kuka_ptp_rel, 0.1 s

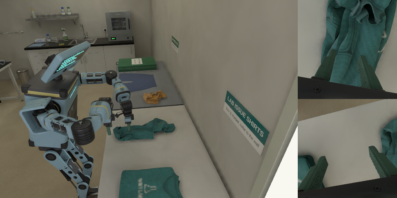R joints 110 43 -96 126 92 -87 82, 357 -160 233, 1 -2 -100, -1 100 -2, 77. L joints 103 11 -113 83 -88 66 -109, 475 30 90, 0 -1 -100, 0 100 -1, 41. Torso joints 494. Base. Camera 554 -1188 1042, 6 86 -50, 100 -9 -3

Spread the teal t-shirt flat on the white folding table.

L: PTP_REL {A1 -1.38, A2 -0.53, A3 -0.52, A4 -1.33, A5 -0.75, A6 -0.91, A7 -0.35}
